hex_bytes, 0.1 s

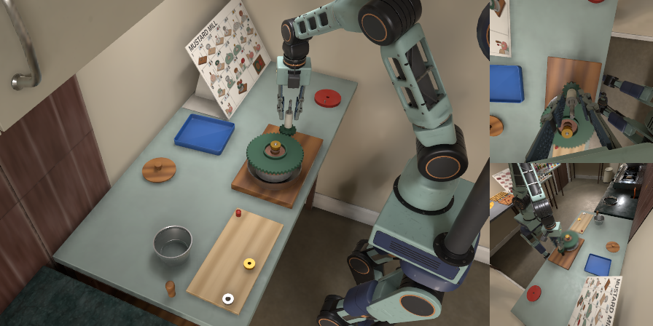R 138 894 1091, -1 100 1, 100 1 -3, 34. Base. Camera 1070, 0 72 70, 100 0 0

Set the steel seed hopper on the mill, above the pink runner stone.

80080078F800800800C1D800800800
